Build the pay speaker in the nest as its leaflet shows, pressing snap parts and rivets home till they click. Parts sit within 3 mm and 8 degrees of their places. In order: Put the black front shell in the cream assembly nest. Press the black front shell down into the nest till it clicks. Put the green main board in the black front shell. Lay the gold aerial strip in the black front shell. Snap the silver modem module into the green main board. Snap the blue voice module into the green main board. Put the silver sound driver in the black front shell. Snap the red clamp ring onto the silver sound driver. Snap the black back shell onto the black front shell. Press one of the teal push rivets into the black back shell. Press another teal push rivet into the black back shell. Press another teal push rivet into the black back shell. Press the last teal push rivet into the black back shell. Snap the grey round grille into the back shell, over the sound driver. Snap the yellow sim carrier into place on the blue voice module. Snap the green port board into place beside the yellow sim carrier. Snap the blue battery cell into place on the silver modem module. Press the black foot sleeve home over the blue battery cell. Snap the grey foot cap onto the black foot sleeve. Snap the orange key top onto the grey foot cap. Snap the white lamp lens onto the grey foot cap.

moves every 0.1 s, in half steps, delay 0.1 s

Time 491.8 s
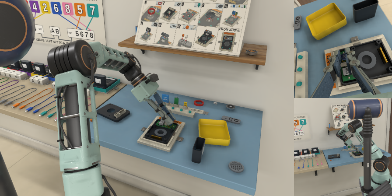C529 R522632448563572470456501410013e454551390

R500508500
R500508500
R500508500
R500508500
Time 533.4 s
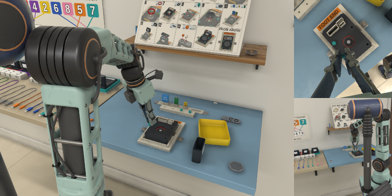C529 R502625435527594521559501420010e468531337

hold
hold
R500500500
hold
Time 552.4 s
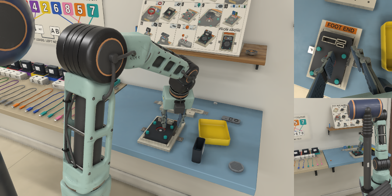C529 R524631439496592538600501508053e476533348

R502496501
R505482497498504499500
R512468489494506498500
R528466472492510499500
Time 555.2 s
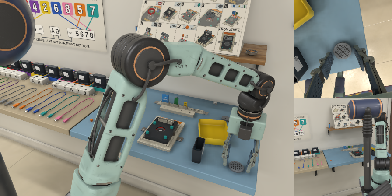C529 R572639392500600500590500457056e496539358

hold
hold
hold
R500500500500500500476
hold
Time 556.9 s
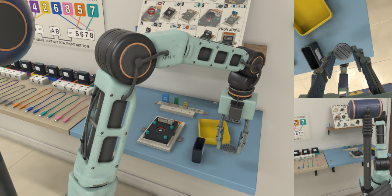C529 R563624399501600500590499457046e488536354

R403490569
R403498571
R403502571
R403508571
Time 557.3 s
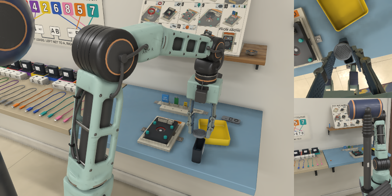C529 R542620414501600500590499457046e480534352

R403514569
R412524563
R425530553
R447536539
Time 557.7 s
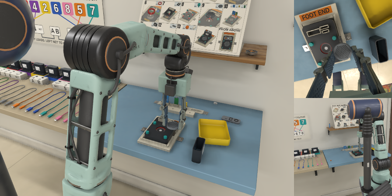C529 R521623430501600500590499457046e477534355

R466534527
R484520511
hold
hold
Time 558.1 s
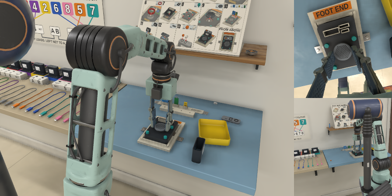C529 R512630436501600500590499457046e476535359

hold
hold
R500502500501500498500
R500504500
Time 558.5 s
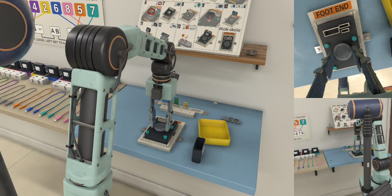C529 R512630436501600501590500457046e476535358

R500504500
R503506499
R501508498
R500508500
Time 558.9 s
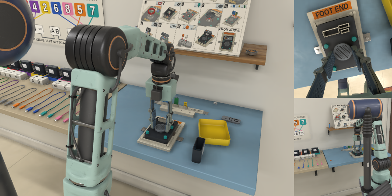C529 R513631436501600501590499457046e476535358

R500508500
R500510500
R500514500
R500518500
R500522500
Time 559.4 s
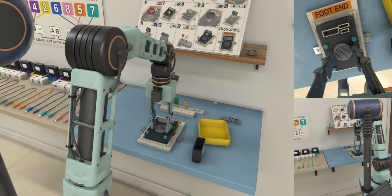C529 R513631436502600501590499457046e476535359

R500524500
R500526500
R501502503
hold
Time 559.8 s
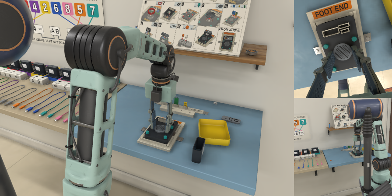C529 R512632436502600502590499457046e476535359

hold
R502502501
hold
hold
R500502500500500500510
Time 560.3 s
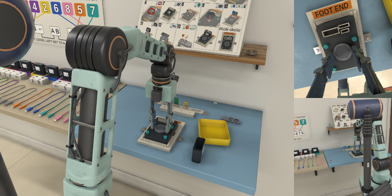C529 R512632436501600501590499457046e476535359

R500502500500500500505
hold
R500500500
R502496501
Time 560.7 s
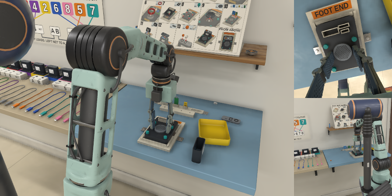C529 R513632436501600501590499457051e476535359

R504482506503500497500
R510470516508500496500
R520470534512500496500
R534478556517500493500
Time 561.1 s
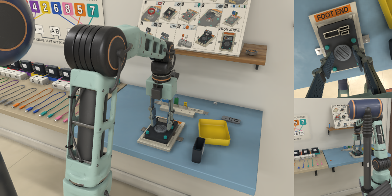C529 R514628437503600504590499457051e476535358

R544490571520500490500
R549496580523500489500
R554498585525500489500
R555500588525500487500
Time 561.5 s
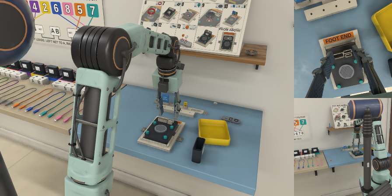C529 R523625452509598517590499457051e478536362

R555504588525502487500
R551506587525502489500
R548506579525500489500
R541506568522500490500
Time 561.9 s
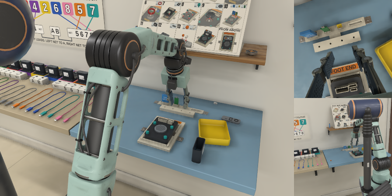C529 R534626471517592534590499456051e483540371

R533506553518500491500
R525510538513500494500
R512506521508500496500
hold
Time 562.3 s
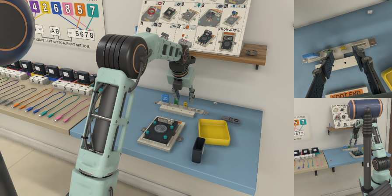C529 R542628483522587545590500456051e486544376

hold
hold
R501504503502500501472
R503506505
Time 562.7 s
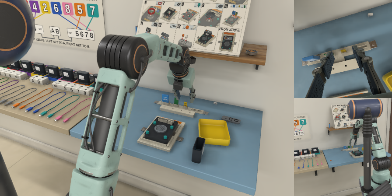C529 R542628484523586546590500456051e486544376

R503508505
R503510505
R504516508
R506520513
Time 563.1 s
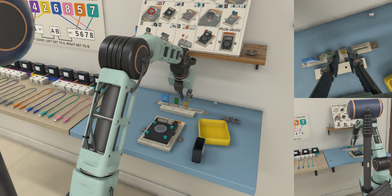C529 R543629485523585547590500456023e487545377

R506522513
R505522510
R504516508
R503508505
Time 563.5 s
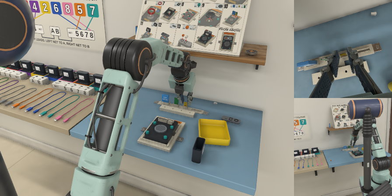C529 R544634487523586547590500456023e489547380

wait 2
R500500500
hold
R500500500500500500477
hold
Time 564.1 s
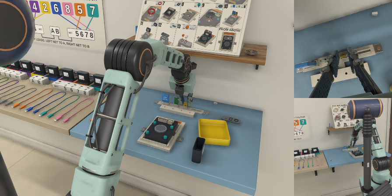C529 R544635488523585547590500456023e489548381

hold
hold
hold
hold
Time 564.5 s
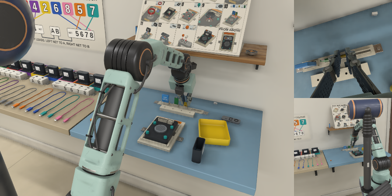C529 R544635488523585547590500456014e489548381

R500498500
R500488500
R500476500
R500468500
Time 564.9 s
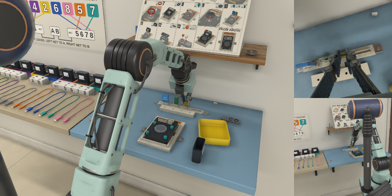C529 R544634488523585547590500456014e489547381

R497462495
R487458477
R475456454
R465466429
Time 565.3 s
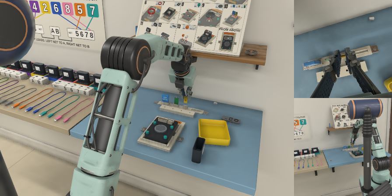C529 R543626486523585547590500456014e487545377

R454480411
R449492401
R447500398
R450506403
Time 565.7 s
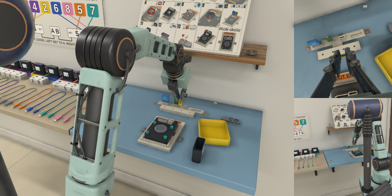C529 R534621468523585548590500456014e478535359

R457508414
R466510432
R475510449
R485508474
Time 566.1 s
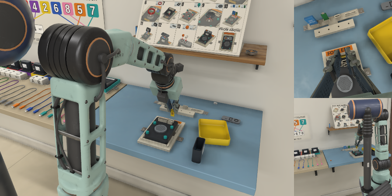C529 R524622449523585548590500456014e470531342

R497504491500500500500
hold
hold
hold
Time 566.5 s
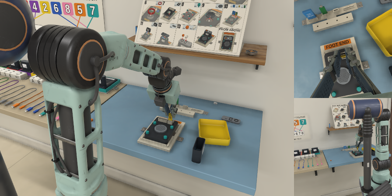C529 R522623445523585548590500456014e469531339

R500502500
R500504500
R500506500
R500508500
R500508500
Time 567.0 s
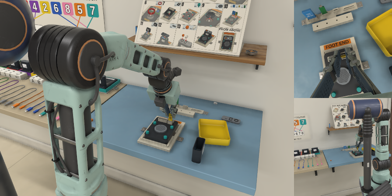C529 R522624445523585548590500456014e469531339

R500508500
R500510500
R500514500
R500518500
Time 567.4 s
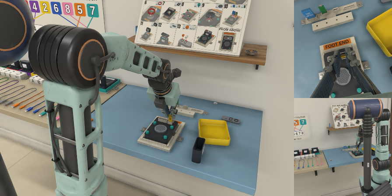C529 R522625445523585548590500456014e469531339

R501502503500500500500
R499502502497500501500
hold
R500502500
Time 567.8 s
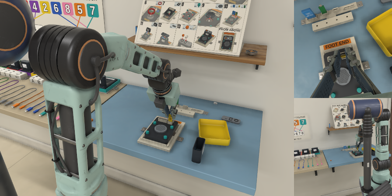C529 R522625445523585548590500456014e469531339

hold
hold
R500496500
R500492500
hold
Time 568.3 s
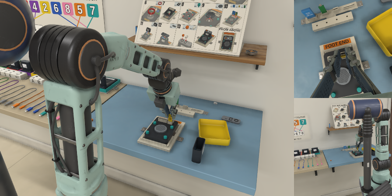C529 R522624445523585547590500456014e469531339

hold
hold
R500500500499498502500
R501500503497498501500
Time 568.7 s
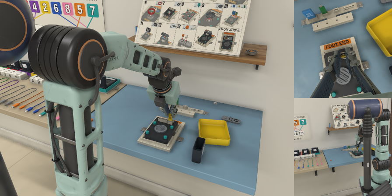C529 R522624445522585547590500457014e469531339

R501502503
R499506502
R500508500
R500508500
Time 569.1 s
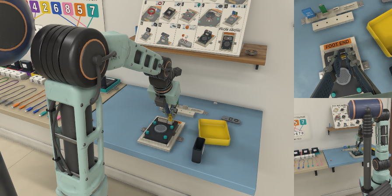C529 R522624446522586547590500457014e469531340

R500510500
R500514500
R500518500
R500522500
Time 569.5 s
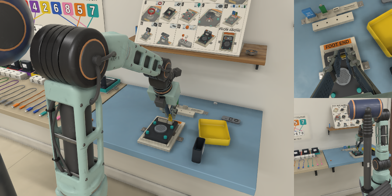C529 R522624446522585547590500457014e470531340

R500502500
hold
hold
hold
